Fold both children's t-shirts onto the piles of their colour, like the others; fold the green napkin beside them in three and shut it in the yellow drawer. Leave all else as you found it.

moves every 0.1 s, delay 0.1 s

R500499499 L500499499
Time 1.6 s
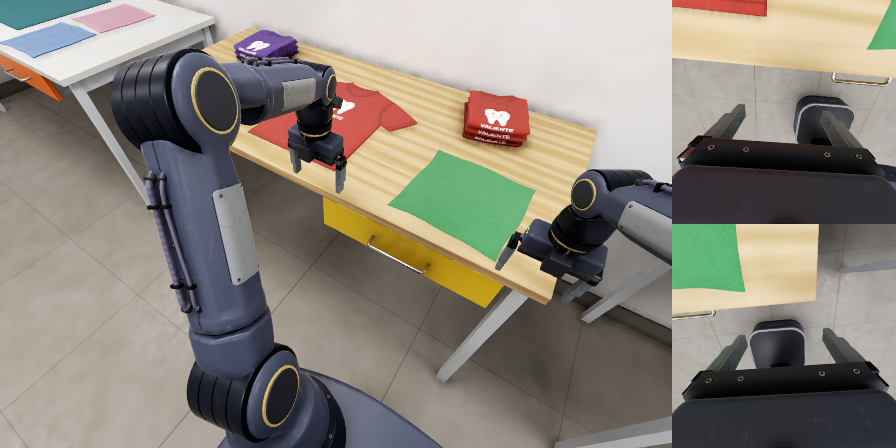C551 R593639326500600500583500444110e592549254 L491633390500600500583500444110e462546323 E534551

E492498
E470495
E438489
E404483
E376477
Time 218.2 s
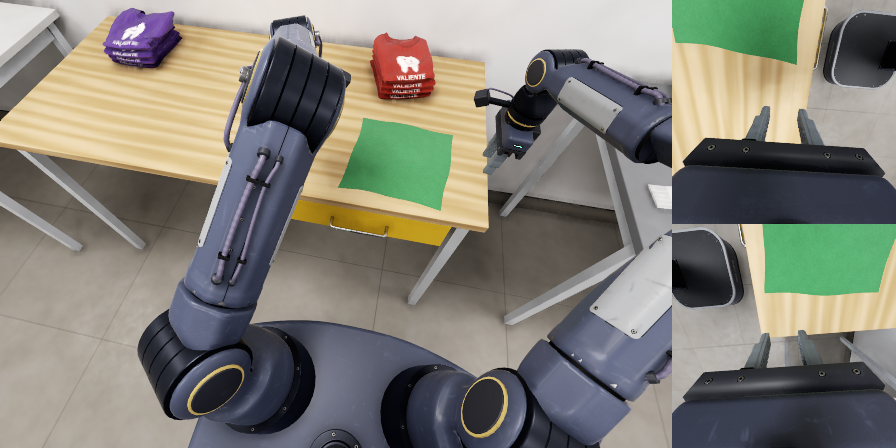C560 R587646372491600502521500598040e602568295 L487646393508600498479500402039e489560321 E512560

hold
hold
hold
hold
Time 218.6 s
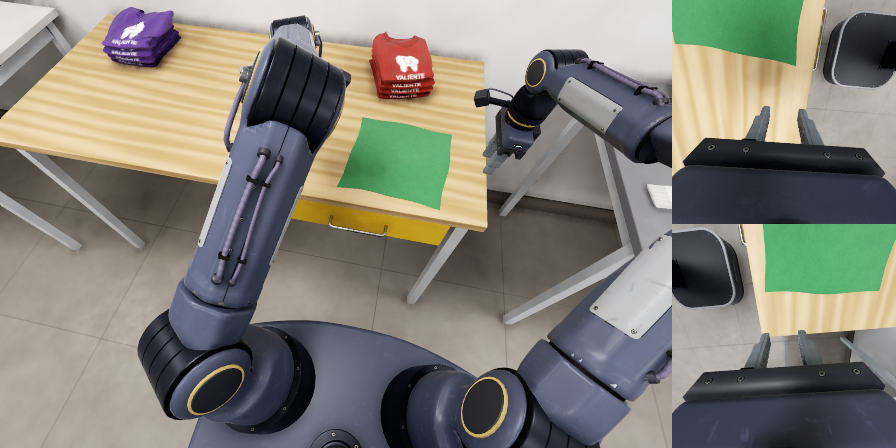C560 R587646371492600502521500598040e603568295 L487646393508600498479500402039e489560321 E512560

hold
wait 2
E487493
E465480
E446469
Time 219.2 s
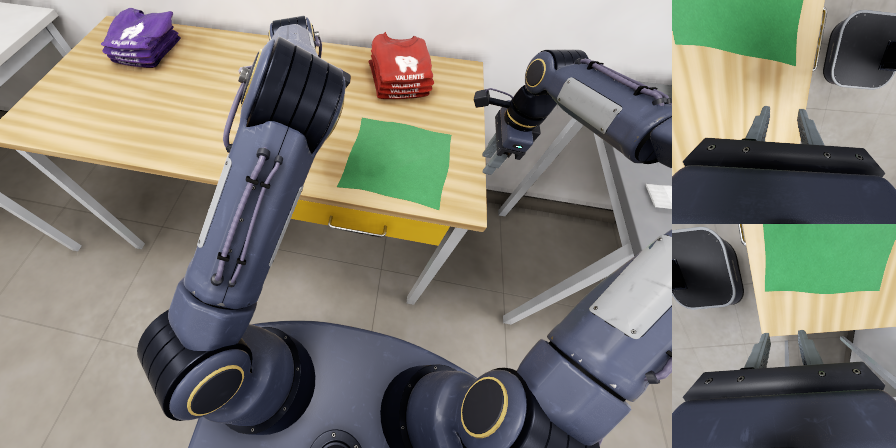C559 R581646375492600502517500599040e600568299 L480646392509600498483500401039e485560320 E509558

E444468
E461478
hold
hold
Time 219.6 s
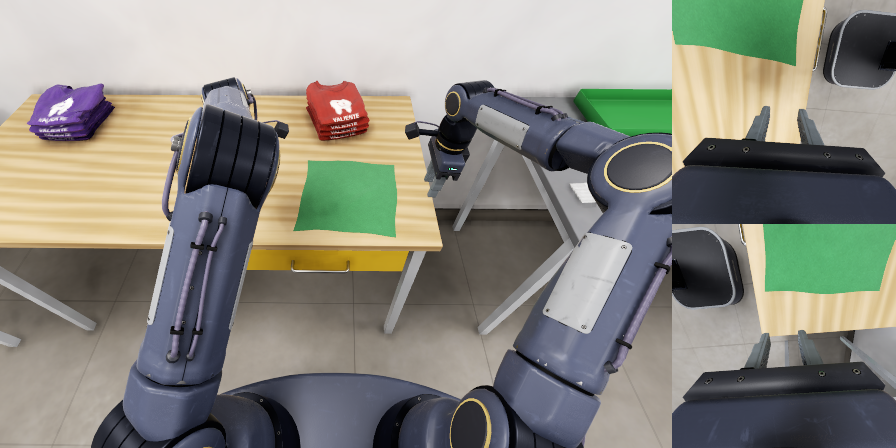C553 R553648386491600500498500600040e586570315 L451648384509600500501500400039e470562314 E499552

hold
hold
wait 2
R496504501500500500497 L504504502500500500497
R492509503500501499500 L508509506500501501500
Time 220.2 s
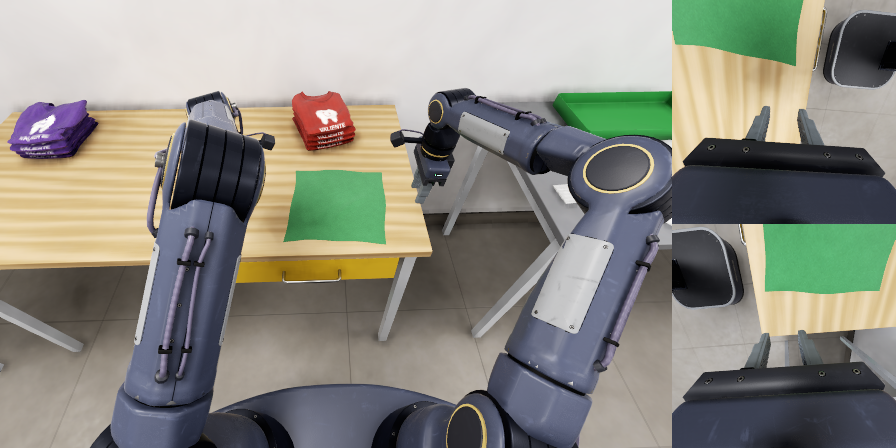C552 R551648386491600500497500600040e585570316 L449648383509600500503500400039e469563314 E498552

R487515506 L513515510
R483519509500502499500 L517520513500502501500
R481521510500502499500 L520522514500502501500
R482521509501502498500 L520521514501502501500
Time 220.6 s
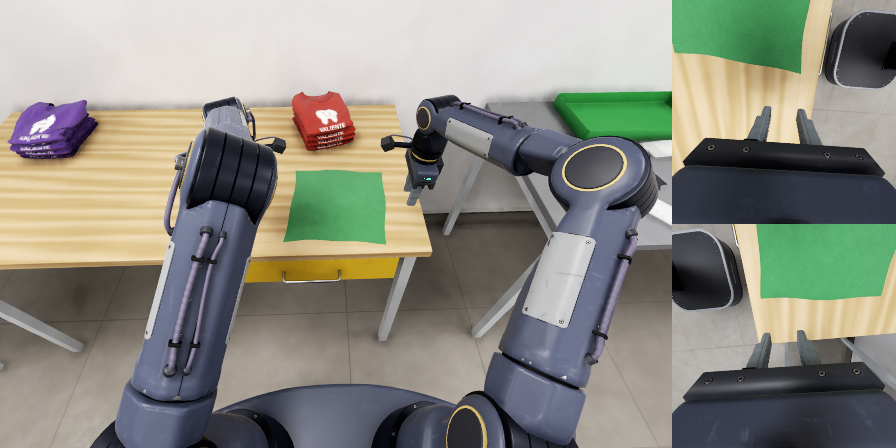C552 R545656390493600499499501600037e580575322 L455656388507600499501499400036e472570318 E498552

R483520508501502498500 L519520514501502501500
R482520508500502499500 L519521514501502502500
R482521509500502499500 L518522514
R483523509500502498500 L518523513500501501500
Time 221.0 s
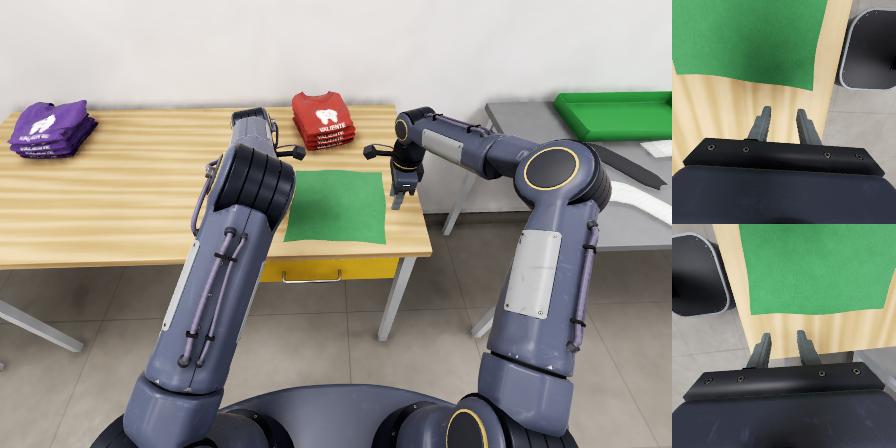C552 R538665394495600500502500600037e573582328 L464665395505600500498500400036e476580323 E498552

R485524507 L515524510500501502500
R488526505500500498500 L512526508
R491526503501500498500 L509526505501501502500
R493523502501500498500 L505523503
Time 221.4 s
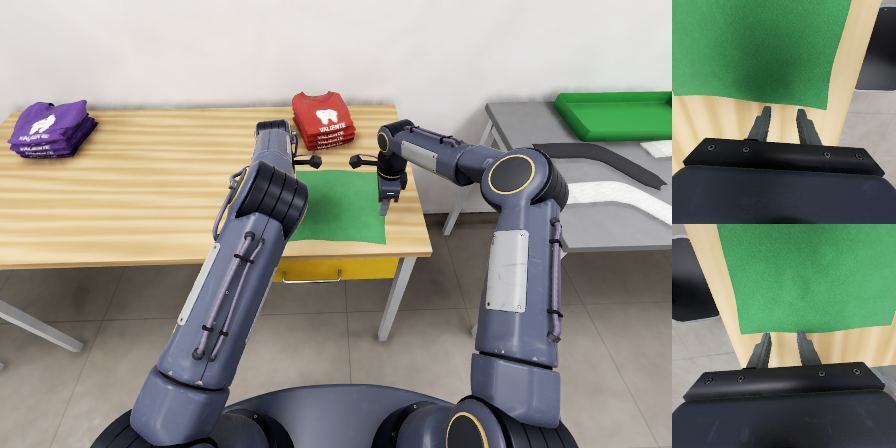C552 R532676397498600499503501600037e566589332 L470676399502600500497500400036e478590326 E498552

R496518500500500498500 L504518500500500502500
R497512500 L502512500
R498506500 L501506500
hold
